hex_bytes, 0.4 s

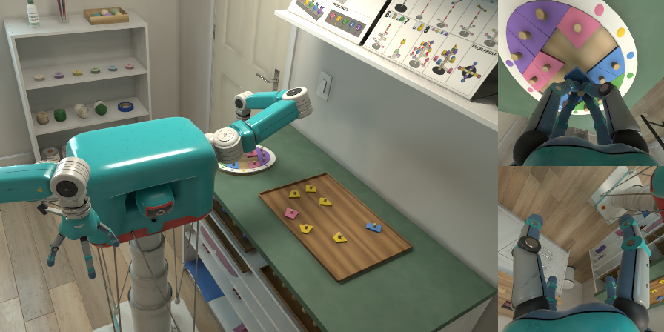R -315 772 716, 0 100 0, 87 0 49, 126, tips 0 -73 123, 72 0 123, 0 72 123, -72 0 123. L 52 1007 1610, 0 100 0, 14 1 -99, 6, tips 0 9 123, 10 0 123, 0 -11 123, -10 0 123. Base. Camera 1094, 5 57 82, 100 -9 0

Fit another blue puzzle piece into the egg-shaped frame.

8058007FF80080080000080080080080080080080080080080080080068E60D95F7EC80B6C4FFF800800800800800800800800800800800800800800800
